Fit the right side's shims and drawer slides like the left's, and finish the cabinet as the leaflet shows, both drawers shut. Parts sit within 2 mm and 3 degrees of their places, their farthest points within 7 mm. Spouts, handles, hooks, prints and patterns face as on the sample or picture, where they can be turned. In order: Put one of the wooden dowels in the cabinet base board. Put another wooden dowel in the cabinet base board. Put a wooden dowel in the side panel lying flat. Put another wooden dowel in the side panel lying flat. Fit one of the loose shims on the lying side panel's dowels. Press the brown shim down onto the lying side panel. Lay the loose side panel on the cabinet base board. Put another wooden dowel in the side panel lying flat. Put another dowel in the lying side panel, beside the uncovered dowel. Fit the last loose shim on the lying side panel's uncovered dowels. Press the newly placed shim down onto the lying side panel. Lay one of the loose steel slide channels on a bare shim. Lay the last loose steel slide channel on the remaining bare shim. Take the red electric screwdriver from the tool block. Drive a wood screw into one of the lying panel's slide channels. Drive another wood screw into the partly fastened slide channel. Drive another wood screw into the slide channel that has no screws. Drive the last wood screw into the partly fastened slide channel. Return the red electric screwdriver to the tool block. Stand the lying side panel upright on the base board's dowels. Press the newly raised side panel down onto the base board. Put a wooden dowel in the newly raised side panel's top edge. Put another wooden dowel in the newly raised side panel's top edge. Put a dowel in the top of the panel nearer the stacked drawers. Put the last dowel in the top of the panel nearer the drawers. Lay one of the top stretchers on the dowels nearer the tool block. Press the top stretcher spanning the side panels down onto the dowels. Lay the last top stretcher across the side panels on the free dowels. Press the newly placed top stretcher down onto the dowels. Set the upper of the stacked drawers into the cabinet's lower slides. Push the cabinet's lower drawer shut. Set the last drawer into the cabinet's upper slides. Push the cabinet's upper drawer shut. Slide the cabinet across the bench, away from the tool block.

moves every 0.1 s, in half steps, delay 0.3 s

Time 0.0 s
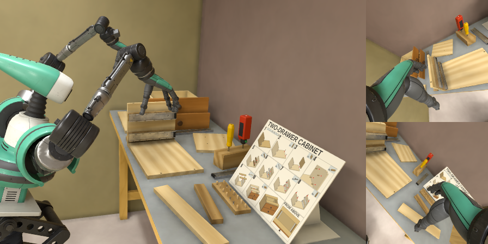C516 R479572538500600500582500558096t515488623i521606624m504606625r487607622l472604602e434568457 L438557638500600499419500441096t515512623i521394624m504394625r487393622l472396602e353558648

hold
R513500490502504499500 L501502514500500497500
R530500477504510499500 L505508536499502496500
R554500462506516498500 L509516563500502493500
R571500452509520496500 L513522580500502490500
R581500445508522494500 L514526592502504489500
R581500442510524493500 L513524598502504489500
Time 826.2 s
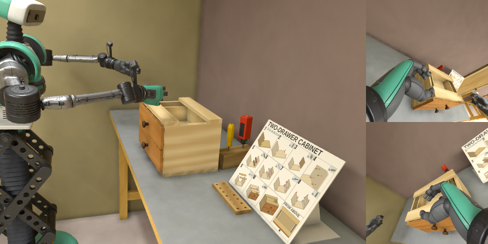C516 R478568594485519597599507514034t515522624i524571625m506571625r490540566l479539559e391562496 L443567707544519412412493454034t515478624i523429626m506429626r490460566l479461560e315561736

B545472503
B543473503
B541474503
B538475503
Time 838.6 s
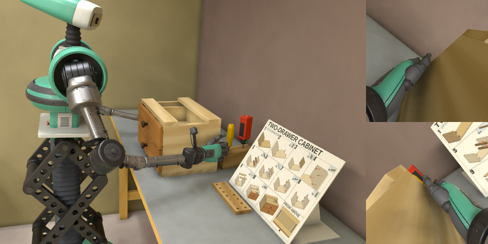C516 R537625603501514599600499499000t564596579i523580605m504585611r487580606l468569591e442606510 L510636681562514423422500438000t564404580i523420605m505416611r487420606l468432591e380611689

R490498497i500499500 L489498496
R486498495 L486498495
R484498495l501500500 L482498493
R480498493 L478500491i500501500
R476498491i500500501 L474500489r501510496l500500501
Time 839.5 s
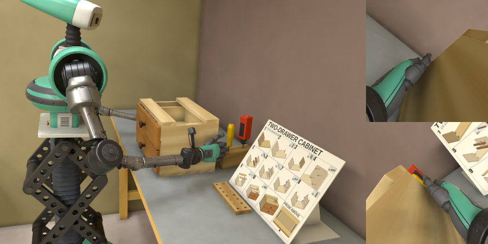C516 R533625602501514599600499500000t564596579i523580605m504585611r487578606l469569591e439606508 L507636680562514423422500438000t564404580i523421605m505416611r487421606l468431591e376611689

R473496490 L473498490
R471496492 L472498489i499500500
R471496492 L472498489i499499500l501499500
R473498490 L472498489
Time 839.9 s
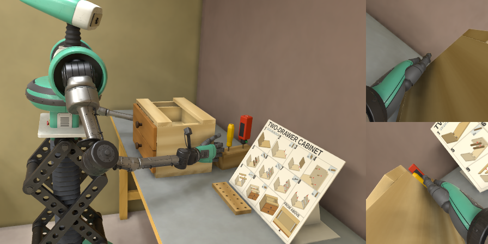C516 R530625601501514599600499500000t564596579i523580605m504585611r487578606l469569591e436606506 L503636678562514423422500438000t564404580i524420605m505416611r487422606l468432591e373611689

R473496490l499500501 L473498490
R474496492 L473498490r501510496
R477498492 L476498491e480494507
R480498493 L478498491l499500501
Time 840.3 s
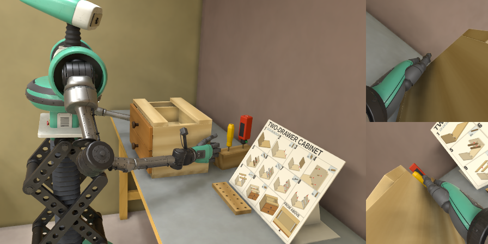C516 R526625600501514599600499500000t564596579i523580605m504585611r487578606l468569591e433606504 L499636677562514423422500438000t564404580i523420605m505416611r486422606l469431591e369611689

R481496494 L480498493
R482496493 L482498493
Ll499501500
hold
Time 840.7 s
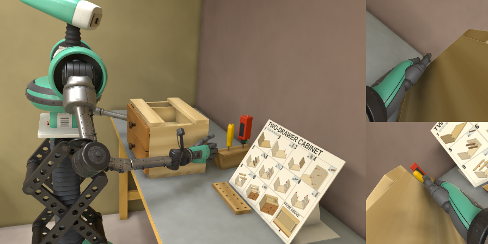C516 R523625599501514599600499500000t564596579i523580605m504585611r487578606l468569591e430606502 L497636676562514423422500438000t564404580i523420605m505416611r487422605l469431591e366610689

R490498497l501500499
hold
Rr500492496
R496498498 L496500498r501509497
R501498502 L500500500
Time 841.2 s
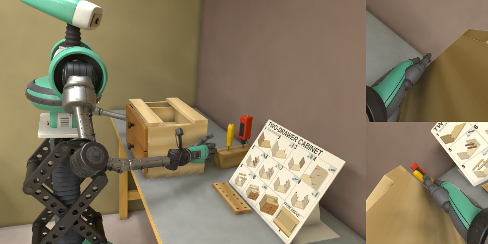C516 R523625599500514599600499500000t564596579i523580605m504585611r487578606l469569591e430606502 L496636676562514423422500438000t564404580i523420605m505416611r487422605l468431591e366610689

R506498501 L505500504
R509500498r501494498l499500501e514494499 L508500507l501500500
R512500489 L501500514r500504498
R512500476r500498500 L492498523
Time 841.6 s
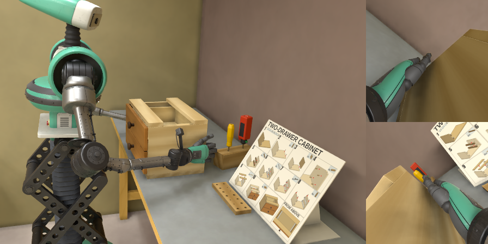C516 R524625599500514599600499500000t564596579i523580605m504585611r487575604l469568590e431606503 L497637676562514423422500438000t564404580i523420605m505416611r487425605l468432591e367610689

R512500466 L486500535r499500500
R513498460r500503501 L484500539r499498500
R513500458r500505502 L485500541r499494502
R512500459r500505502 L486500538r500494502
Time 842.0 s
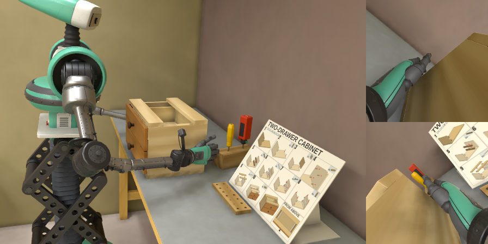C516 R526625595501514599600499499000t564596579i523580605m504585611r487572604l468568591e432605502 L496637681562514423422500437000t564404580i523420605m505416611r487429603l469432591e367610690

R507500472r500504501 L490498527
hold
hold
L500500500
